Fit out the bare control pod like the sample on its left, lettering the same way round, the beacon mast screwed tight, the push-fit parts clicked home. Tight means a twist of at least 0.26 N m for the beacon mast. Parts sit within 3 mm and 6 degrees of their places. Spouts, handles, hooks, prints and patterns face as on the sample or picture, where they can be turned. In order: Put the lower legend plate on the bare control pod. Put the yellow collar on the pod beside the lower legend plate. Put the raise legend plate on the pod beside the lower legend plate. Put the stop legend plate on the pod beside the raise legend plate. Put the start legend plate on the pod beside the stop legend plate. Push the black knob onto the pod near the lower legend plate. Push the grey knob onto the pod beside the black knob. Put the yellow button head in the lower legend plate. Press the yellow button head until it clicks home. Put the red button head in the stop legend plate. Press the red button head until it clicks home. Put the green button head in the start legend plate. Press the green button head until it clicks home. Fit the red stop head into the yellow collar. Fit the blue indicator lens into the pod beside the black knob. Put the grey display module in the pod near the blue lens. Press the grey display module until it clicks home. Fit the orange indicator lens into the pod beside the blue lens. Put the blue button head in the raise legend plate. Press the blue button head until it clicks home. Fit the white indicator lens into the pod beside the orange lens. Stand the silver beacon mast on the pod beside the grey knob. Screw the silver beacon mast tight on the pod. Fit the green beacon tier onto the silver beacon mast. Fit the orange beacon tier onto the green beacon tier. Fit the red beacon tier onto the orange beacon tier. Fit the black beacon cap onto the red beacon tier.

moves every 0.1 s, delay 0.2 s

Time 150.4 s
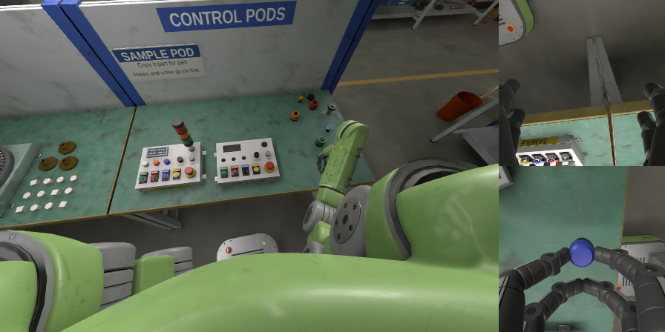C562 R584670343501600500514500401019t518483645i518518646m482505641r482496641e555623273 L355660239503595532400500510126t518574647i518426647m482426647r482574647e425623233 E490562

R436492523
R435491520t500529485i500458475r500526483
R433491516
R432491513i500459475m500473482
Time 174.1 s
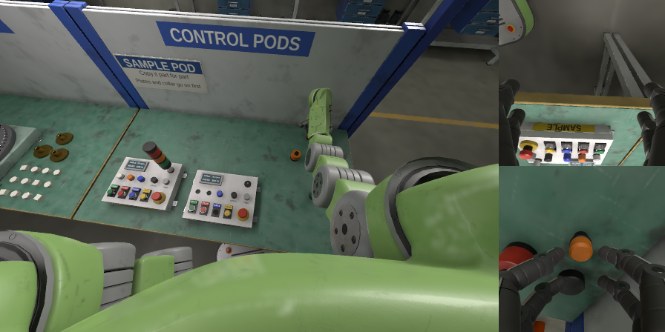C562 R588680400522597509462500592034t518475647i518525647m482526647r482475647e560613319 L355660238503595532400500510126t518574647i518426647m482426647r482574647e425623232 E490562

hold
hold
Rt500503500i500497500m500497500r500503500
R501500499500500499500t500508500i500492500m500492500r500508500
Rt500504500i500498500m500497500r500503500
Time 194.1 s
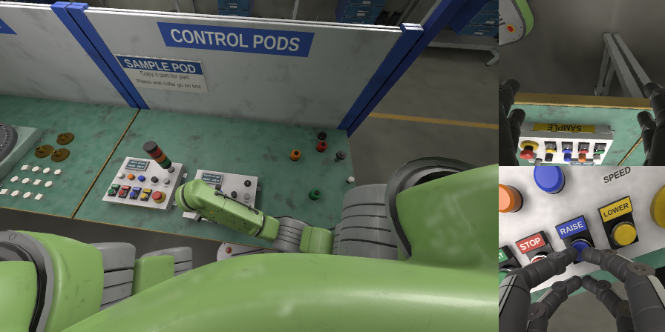C562 R463671288501600502588500453002t519489646i518507644m482506647r482493647e532629263 L354660239503594533400500510126t518574647i518426647m482426647r482574647e424623234 E490562

Rt500498501i500500503
R504517500i500507503m500507499r500493499
R502509500497500500500t500491502i500515504m500513499r500488499
R501499502497500501500t500484502i500523504m500517500r500483500
R505489507t499480502i500527504m500514500r500486500
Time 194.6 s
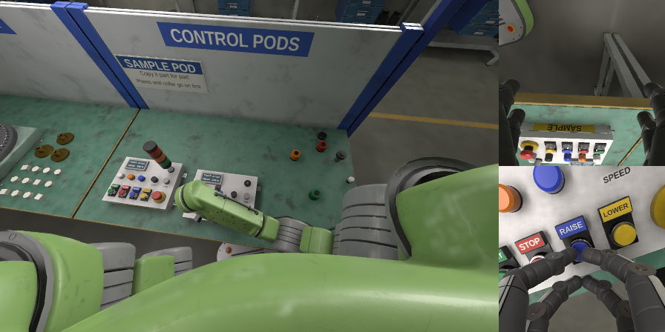C562 R463671288501600502588500453003t519488645i518507643m482508647r482492647e532629263 L354660239503594533400500510126t518574647i518426647m482426647r482574647e424623234 E490562

R512481515499500501500t500489501i500527503
R525481529500501501500t500499500i500505500e510486502 Le500500500
R536488542500503500500t500503500i500495500
R543496549500507500500t500503500i500492500
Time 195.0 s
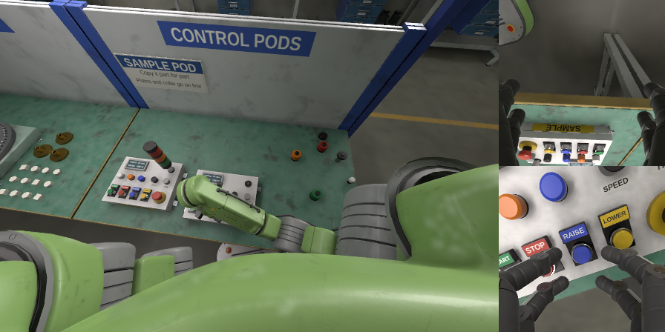C562 R466667290500600500588500453045t518471647i518532647m482524647r482476647e534627262 L355660239503595532400500510126t518574647i518426647m482426647r482574647e426623233 E490562

R546502550500509500500
R549503548500510500500
R552503545500511499500
R555503541501512499500i500499500
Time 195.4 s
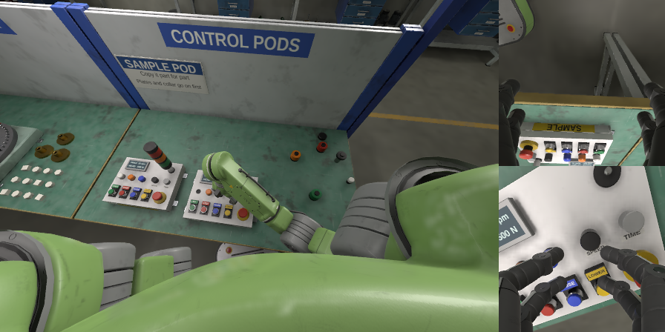C562 R481665309499600500584501446037t518474647i518527647m482525647r482474647e539626264 L355661239503595532400500510126t518574647i518426647m482426647r482574647e425624233 E490562

R558503537501512499500
R561503533501512499500
R563503530501511499500
R564503525501511499500
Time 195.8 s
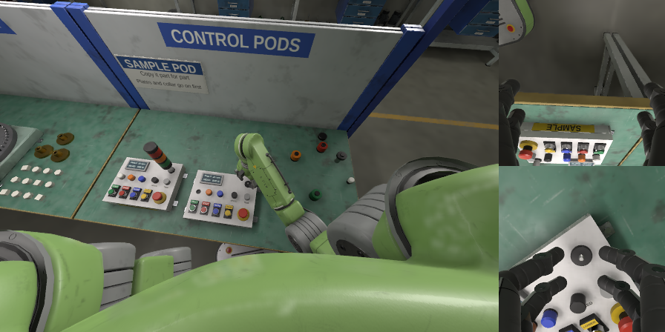C562 R503667327499600499575500433036t518474647i518526647m482525647r482474647e543625264 L355661239503595532400500510126t518574647i518426647m482426647r482574647e425624233 E490562

R566503520501512499500
R568503514501512499500
R569504509500512499500
R569503504500511499500
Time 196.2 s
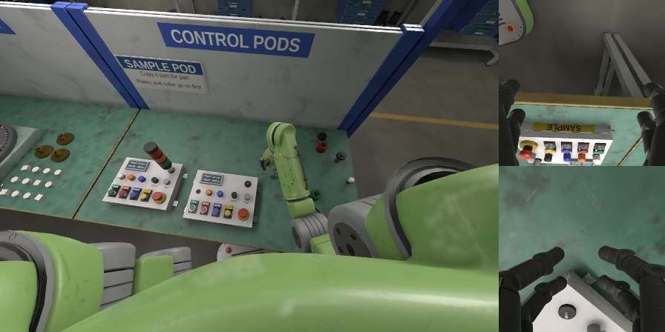C562 R529668338499600500563501422036t518474647i518526647m482525647r482474647e546625265 L355661239503595532400500510126t518574647i518426647m482426647r482574647e425624233 E490562

R569503501500511498500
R569503497500512498500
R569503495500512499500
R569503493500512499500
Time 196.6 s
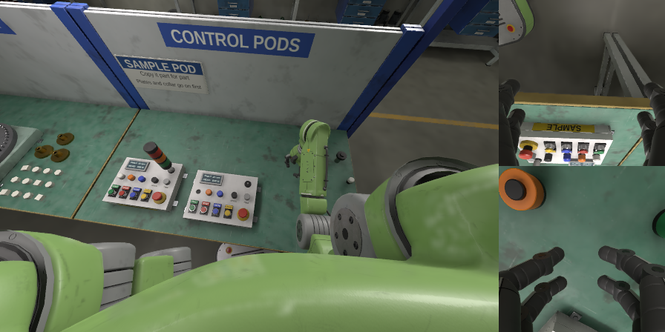C562 R557669340499600500549501413036t518474647i518526647m482525647r482474647e549625266 L355661239503595532400500510126t518574647i518426647m482426647r482574647e425624233 E490562

R569503492500511499500
R569503490500511499500
R569503488500510499500
R567504487500508498500
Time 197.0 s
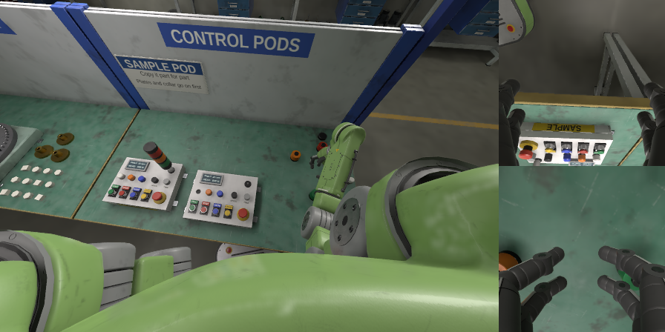C562 R585670338499600500534501406036t518474647i518526647m482525647r482474647e554624270 L355661239503595532400500510126t518574647i518426647m482426647r482574647e425624233 E490562

R563506487500506498500
R549509490
R533511493
R516508496500500499500
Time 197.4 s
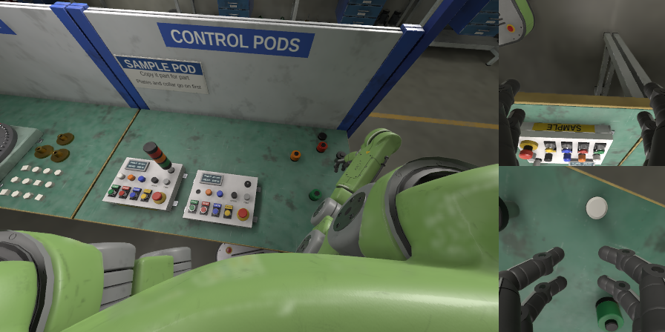C562 R612672333499600500522500403036t518474647i518526647m482525647r482474647e564623275 L355661239503595532400500510126t518574647i518426647m482426647r482574647e425624233 E490562

hold
hold
R500499500
R500501500
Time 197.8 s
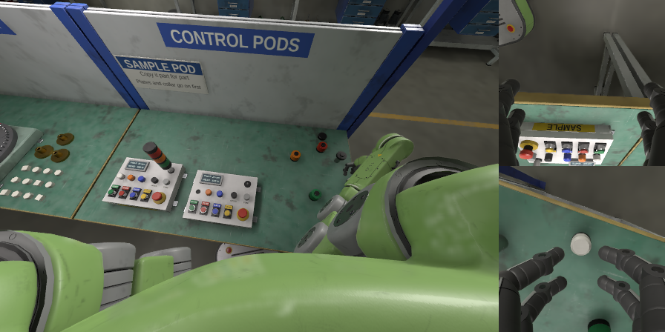C562 R620675331499600500522500402036t518474647i518526647m482526647r482474647e567623277 L355661239503595532400500510126t518574647i518426647m482426647r482574647e424624233 E490562

R500508500
R500515500
R500518500
R500516500
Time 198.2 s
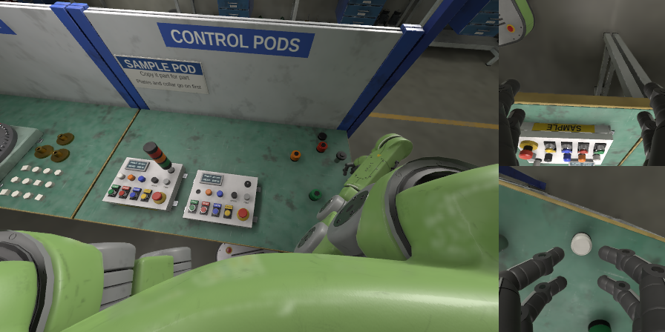C562 R620677331500600500522500402036t518474647i518526647m482526647r482474647e567624277 L355661239503595532400500510126t518574647i518426647m482426647r482574647e425624233 E490562

R500510500
hold
R500500500
R500500499
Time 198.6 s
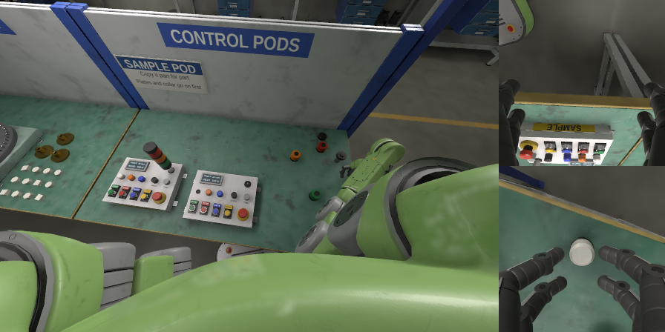C562 R620683331500600500522500402036t518474647i518526647m482526647r482474647e567626276 L355661239503595532400500510126t518574647i518426647m482426647r482574647e424624233 E490562

hold
hold
hold
R499500499
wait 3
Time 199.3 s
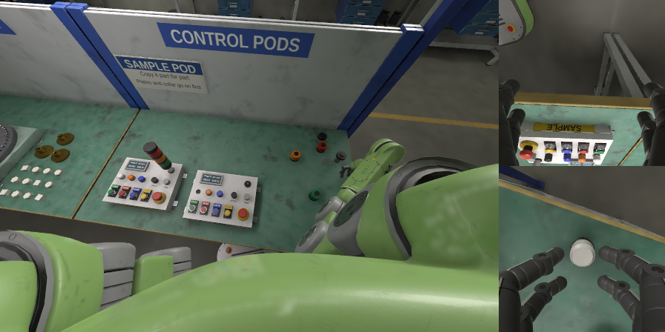C562 R620683332500600500522500402036t518474647i518526647m482526647r482474647e567626276 L355661239503595532400500510126t518574647i518426647m482426647r482574647e424624233 E490562

Rt500507500i500493500m500494500r500505500
Rt500512500i500488500m500489500r500511500
Rt500505498i500492497m500493498r500507498
Rt500515493i500477490m500478491r500522491
Rt500526487i500464480m500467482r500533482
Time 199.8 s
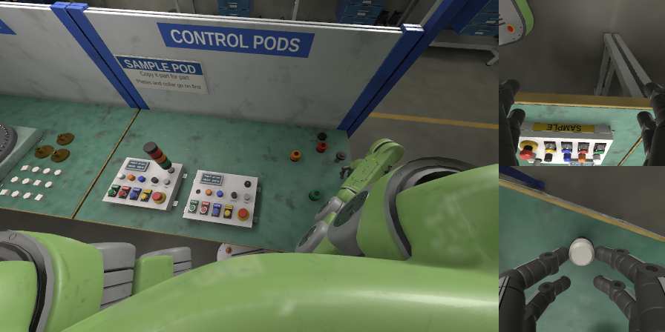C562 R620683332500600500522500402023t518481647i518520648m482519647r482481647e567626276 L355661239503595532400500510126t518574647i518426647m482426647r482574647e425624233 E490562

Rt500533482i500457473m500463476r500537476
R498494500i500457472m500472481r500528481
R494483502t500532482i500455472m500471481r500529481
R481475507
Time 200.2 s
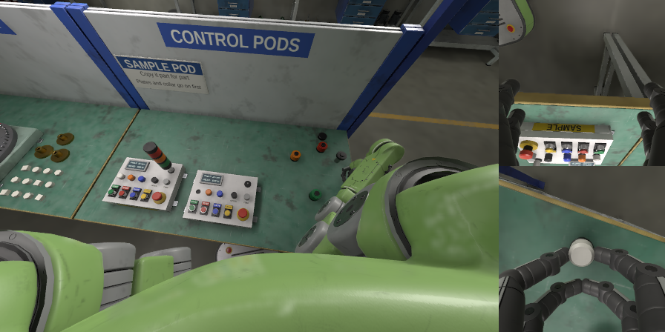C562 R620683331500600500522500402019t518483646i518518645m482505640r482495640e567626276 L355661239503595532400500510126t518574647i518426647m482426647r482574647e424624233 E490562

R463474514i500456472
R449480518500501500500
R442487521t500531483i500457473m500473481r500527481
R439493521499502500500t500530484i500457474m500473482r500527482
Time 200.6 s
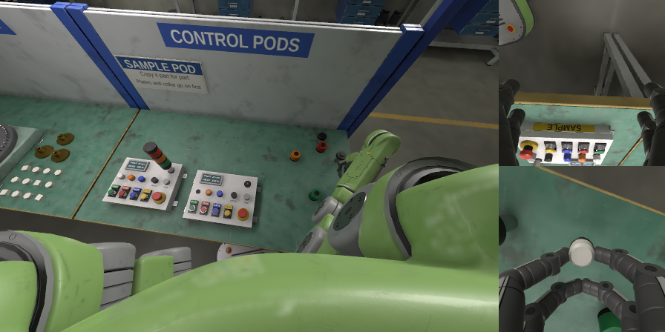C562 R609674336500600500521500402019t518483646i518518646m482505641r482495641e563624276 L355661239503595532400500510126t518574647i518426647m482426647r482574647e424624233 E490562

R438496520
R438496519500502501500i500458475m500474483r500526483
R438496517501502501500
R437496515501502501500
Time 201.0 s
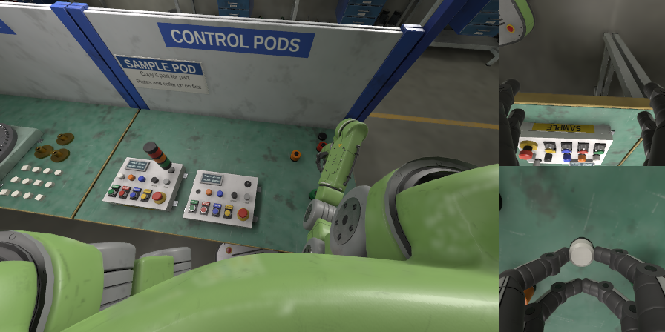C562 R584671344501600499519499402019t518483646i518518646m482505641r482495641e556624274 L355661239503595532400500510126t518574647i518426647m482426647r482574647e425624233 E490562

R437496514500502502500
R437496512500502501500
R436496510500502501500
R435496506500502501500t500529485i500459476m500475484r500525484
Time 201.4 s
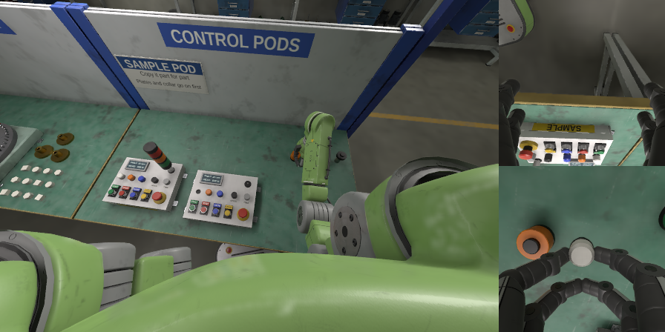C562 R558669350501600500516500401019t518483646i518518646m482505641r482495641e551625276 L355661239503595532400500510126t518574647i518426647m482426647r482574647e425624233 E490562

R435496501500502502500
R436496496500502501500
R436495491500503501500
R436495487
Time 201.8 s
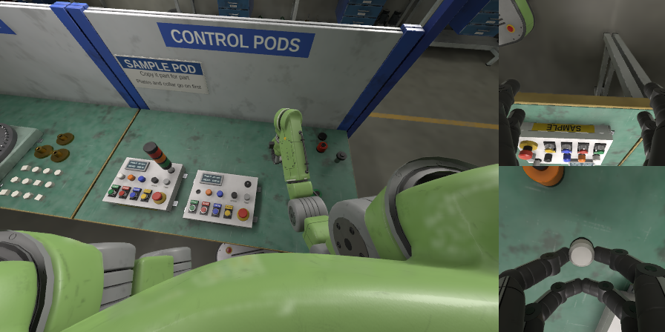C562 R531667352501600500514500401019t518483646i518518646m482505641r482495641e545625279 L355661239503595532400500510126t518574647i518426647m482426647r482574647e425624233 E490562

R437495483500502501500
R439496480500502501500
R439496478500502502500
R440496477500502501500
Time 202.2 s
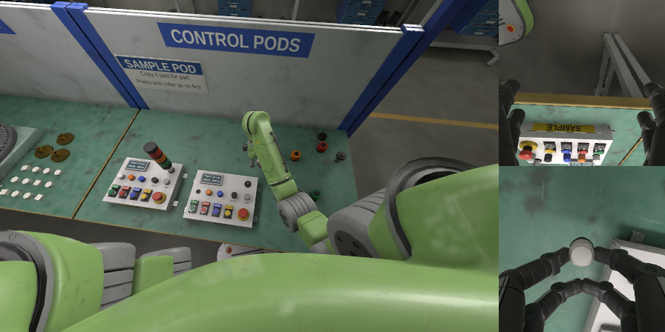C562 R504665346502600500510500401019t518483646i518518646m482505641r482495641e537625280 L355661239503595532400500510126t518574647i518426647m482426647r482574647e425624233 E490562

R441495476500502501500
R441496474500502501500
R441496472500502501500
R442496471500502501500
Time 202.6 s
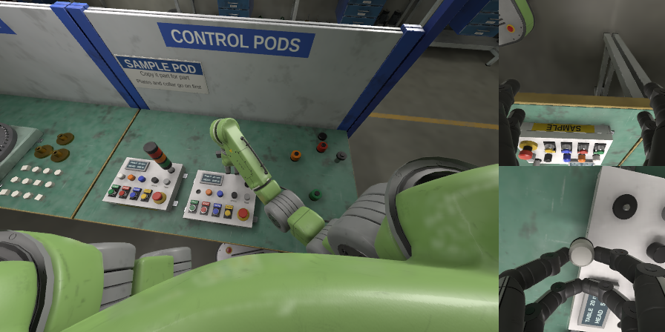C562 R479664336501600500507500400019t518483646i518518646m482505641r482495641e528625281 L355661239503595532400500510126t518574647i518426647m482426647r482574647e425624233 E490562

R443496470500502501500
R444499470
R445503470
R455509475
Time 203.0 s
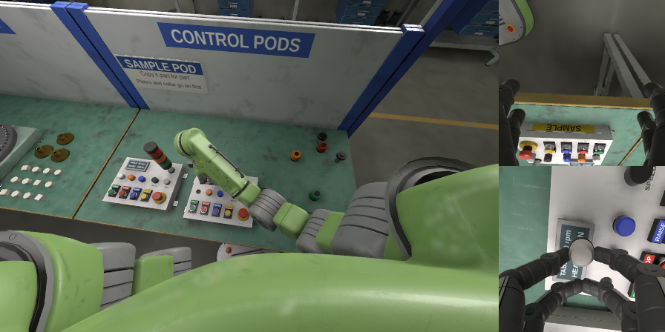C562 R455663324502600500505500400019t518483646i518518646m482505641r482495641e516623281 L355661239503595532400500510126t518574647i518426647m482426647r482574647e425624233 E490562

R470514484500501502500
R485513492
R496507497
hold
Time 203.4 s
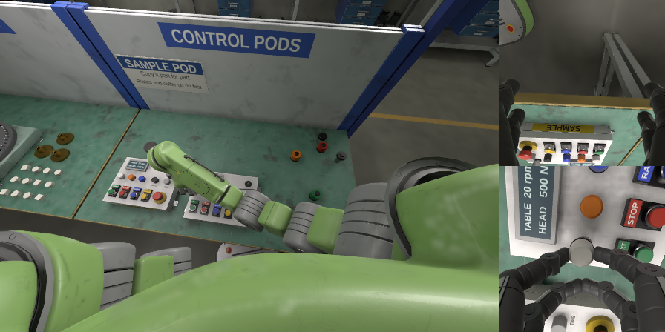C562 R439667315501600500504500400019t518483646i518518646m482505641r482495641e505621280 L355661239503595532400500510126t518574647i518426647m482426647r482574647e426624233 E490562

hold
hold
hold
R501503499
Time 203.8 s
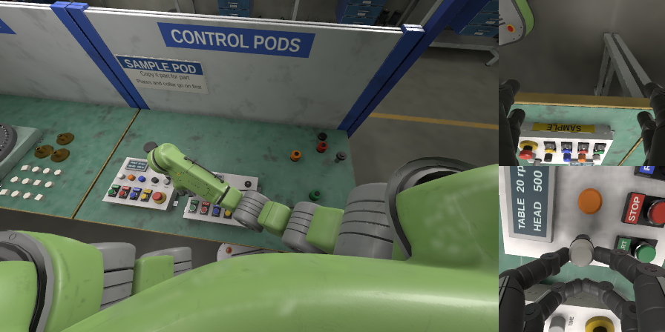C562 R438669315500600500504500400019t518483646i518518646m482505641r482495641e505622279 L355661239503595532400500510126t518574647i518426647m482426647r482574647e425624233 E490562

R502508498500499500500
R502509498
R502507499
R501505499
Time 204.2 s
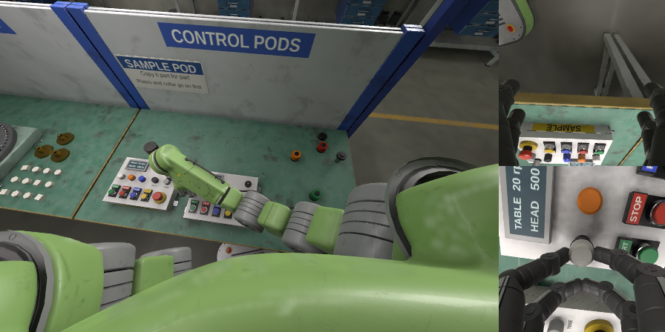C562 R438671315500600500505500400019t518483646i518518646m482505641r482495641e505623279 L355661239503595532400500510126t518574647i518426647m482426647r482574647e426624233 E490562

R501505499
hold
hold
hold
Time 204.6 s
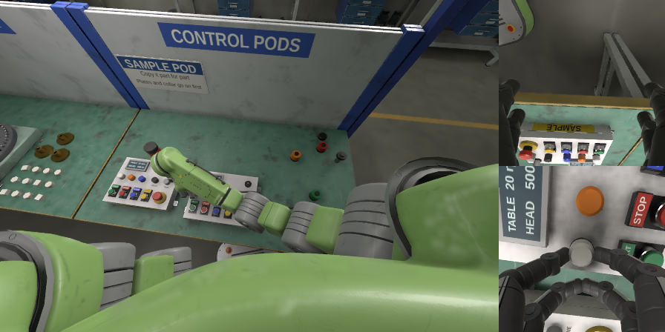C562 R438673314500600500505500400019t518483646i518518646m482505641r482495641e506623279 L355661239503595532400500510126t518574647i518426647m482426647r482574647e426624233 E490562

hold
hold
R502499500
hold
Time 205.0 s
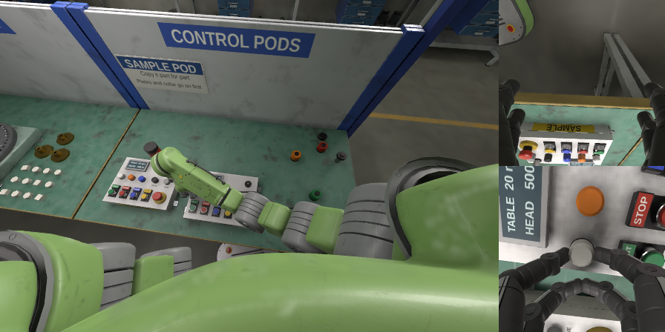C562 R438673314500600500505500400019t518483646i518518646m482505641r482495641e506623279 L355661239503595532400500510126t518574647i518426647m482426647r482574647e426624233 E490562

hold
hold
R502506499
R502512499
R503515499499500499500
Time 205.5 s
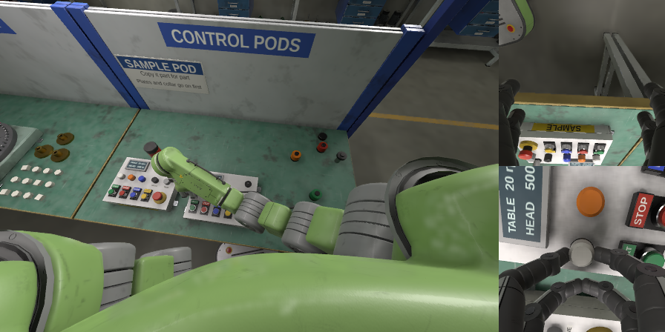C562 R438673315500600500505500400019t518483646i518518646m482505641r482495641e506624279 L355661239503595532400500510126t518574647i518426647m482426647r482574647e426624233 E490562

R505516499
R506519499499500498500
R507520498t500529485i500458475m500474483r500526483
R507521498t500529484i500457474m500473482r500527482
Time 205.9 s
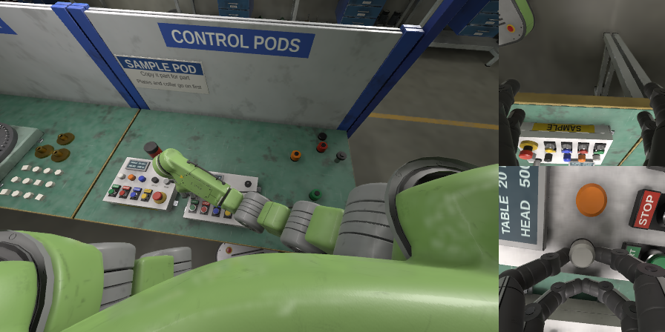C562 R438676315500600500504500400019t518484645i518518645m482505641r482495641e505624280 L355661239503595532400500510126t518574647i518426647m482426647r482574647e425624234 E490562

R507520498t500530484i500456474m500472481r500528481
Rt500531484i500455473m500471480r500529480
hold
R507518498t500524489i500464482m500477486r500523486
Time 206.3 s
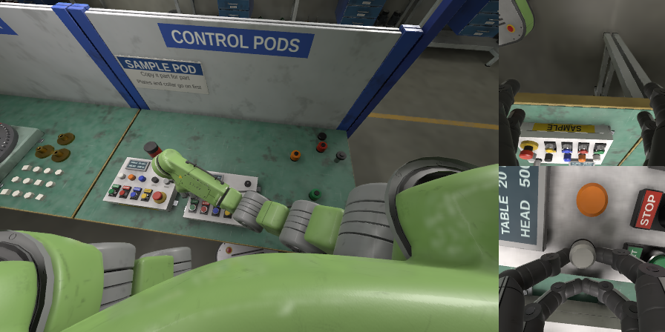C562 R437677316502600500504500400018t518484644i518519644m482505641r482495641e504623281 L355661239503595533400500510126t518574647i518426647m482426647r482574647e425625234 E490562

R505510498499500501500t500508497i500486496m500491496r500508496
R503502499499500502500t500499500i500500501m500500501r500500501
R503500499t500499500m500501500r500499500
R503500499500500502500t500499500i500501500m500501499r500499499
R502499499t500499500i500501500m500502499r500499499
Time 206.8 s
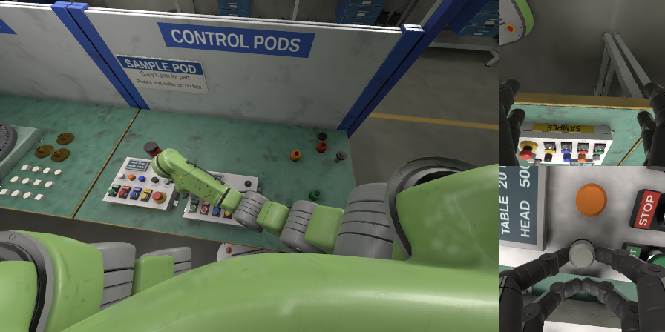C562 R438676315501600500504500400022t518482645i518520645m482506642r482493642e505623280 L355661239503595532400500510126t518574647i518426647m482426647r482574647e425624233 E490562

R503497499t500494500i500505500m500508501r500492501
R507487500t500485502i500513501m500520504r500481504
R514478503t500487502m500520504r500480504
R531473508t500494501i500507501m500516503r500484503
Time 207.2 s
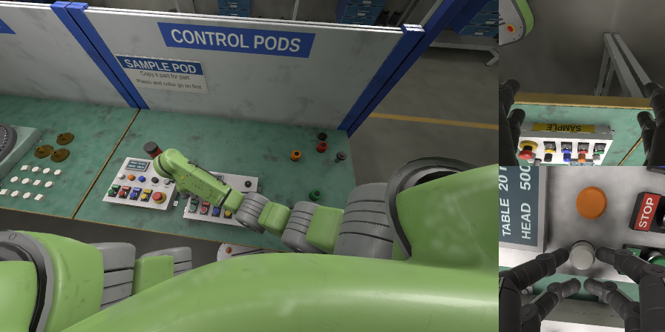C562 R439675315500600500504500400030t518477645i518524645m482511642r482488642e506624279 L355661239503595532400500510126t518574647i518426647m482426647r482574647e426624233 E490562

R549476512i500501500m500509501
R560482515500499500500r500495501
R564489516499498499500
R566495516499498499500
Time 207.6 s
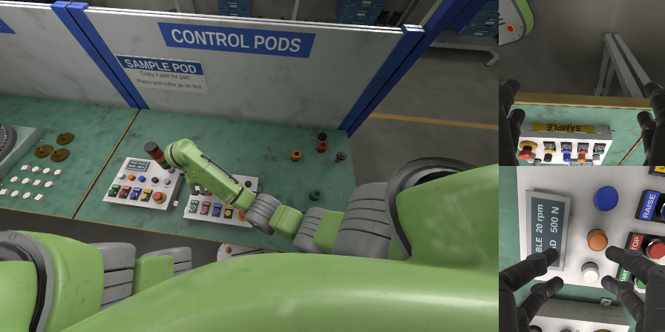C562 R453665319499600500504500400049t518468646i518533646m482530646r482470646e514625278 L355661239503595532400500510126t518574647i518426647m482426647r482574647e426624233 E490562

R566498516500498499500t500499500
R565500516500498499500
R566500517500498498500
R566501517500498498500
